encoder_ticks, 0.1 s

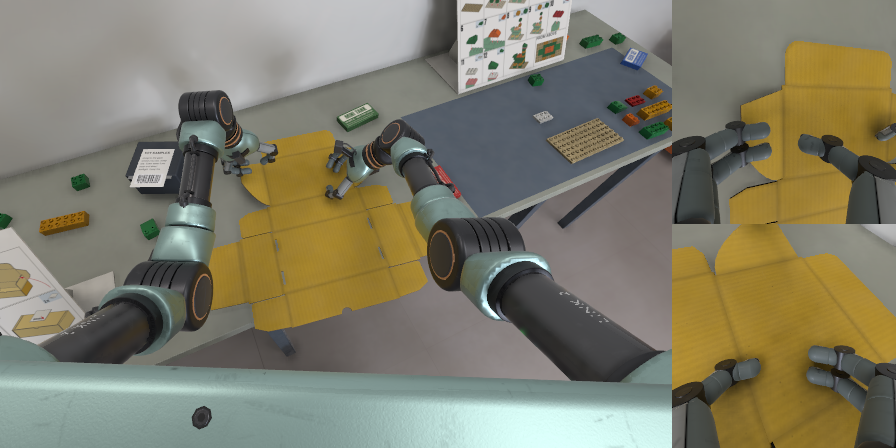R joints 44 -12 32 35 -65 -2, 638 38 9, 15 66 -74, 99 -10 12, 45, tips 0 -31 130, 12 31 131, -12 30 130. L joints 30 1 75 8 -89 106, 633 213 59, 29 -13 -95, 24 -95 20, 26, tips 0 22 129, 12 -21 130, -12 -19 130. Torso joints 678. Base. Head 2 60. Camera 113 2 683, 50 2 -86, 3 -100 0
2547,1916,2413,2443,1311,2027,45,0,-31,130,12,31,131,-12,30,130,2389,2056,2905,2141,1040,3259,26,0,22,129,12,-21,130,-12,-19,130,678,0,0,2048,2070,2730

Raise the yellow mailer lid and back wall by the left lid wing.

2578,1922,2326,2467,1347,1995,52,0,-30,131,12,31,130,-12,46,138,2397,2058,2888,2143,1047,3258,26,0,22,129,12,-21,130,-12,-21,131,677,0,0,2048,2070,2730
